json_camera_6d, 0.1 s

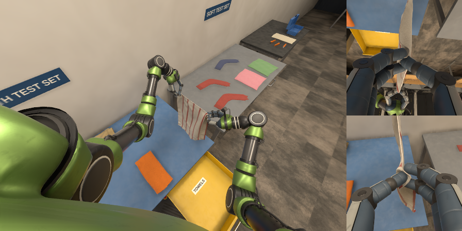R 205 2 748, -52 -26 81, 77 -56 31, 0, tips 0 -4 141, 12 8 146, -12 4 144. L 37 -142 847, 35 79 50, 72 -57 40, 0, tips 0 3 142, 12 -5 144, -12 -3 144. Base. Head 20 55. Camera 1823, 0 -57 -82
{"right": {"position": [0.205, 0.002, 0.748], "rotation": [-0.369, -0.788, -0.492, 0.770, -0.556, 0.313], "gripper": 0.000, "thumb": [0.000, -0.004, 0.141], "index": [0.012, 0.008, 0.146], "middle": [-0.012, 0.004, 0.144]}, "left": {"position": [0.037, -0.142, 0.847], "rotation": [-0.604, -0.222, 0.766, 0.718, -0.569, 0.401], "gripper": 0.000, "thumb": [0.000, 0.003, 0.142], "index": [0.012, -0.005, 0.144], "middle": [-0.012, -0.003, 0.144]}, "base": [0.000, 0.000, 0.000], "head": [0.349, 0.959]}

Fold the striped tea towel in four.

{"right": {"position": [0.197, 0.012, 0.747], "rotation": [-0.372, -0.790, -0.487, 0.764, -0.559, 0.323], "gripper": 0.000, "thumb": [0.000, 0.016, 0.128], "index": [0.012, -0.012, 0.134], "middle": [-0.012, -0.013, 0.135]}, "left": {"position": [0.027, -0.132, 0.846], "rotation": [-0.604, -0.221, 0.766, 0.718, -0.569, 0.401], "gripper": 0.000, "thumb": [0.000, -0.018, 0.128], "index": [0.012, 0.013, 0.135], "middle": [-0.012, 0.013, 0.135]}, "base": [0.000, 0.000, 0.000], "head": [0.349, 0.959]}
